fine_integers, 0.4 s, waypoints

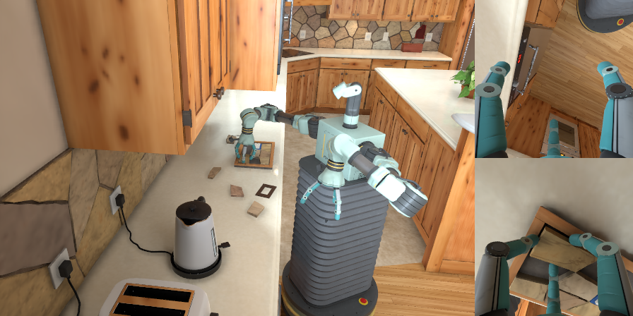R 390 -379 33, 9 0 -100, -49 -87 -5, 57, tips 0 -36 146, 31 18 146, -33 19 146. L 363 319 148, 17 5 -98, -89 -42 -18, 142, tips 0 82 147, 71 -41 147, -71 -41 147. Base. Camera 1100 1232 891, -34 -83 -44, -92 38 1
38975,-37862,3289,-30111,7963,-1388,5744,0,-3571,14623,3146,1844,14639,-3309,1867,14640,36277,31947,14766,-25335,16032,-1795,14210,0,8201,14657,7106,-4101,14655,-7108,-4104,14654,0,0,0

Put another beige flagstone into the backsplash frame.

38965,-37903,3422,-30120,7975,-1370,5656,0,-3670,14625,3280,1843,14641,-3383,1905,14613,36279,31971,14760,-25328,16027,-1792,14210,0,8201,14656,7111,-4104,14652,-7110,-4106,14652,-1,-7,-1
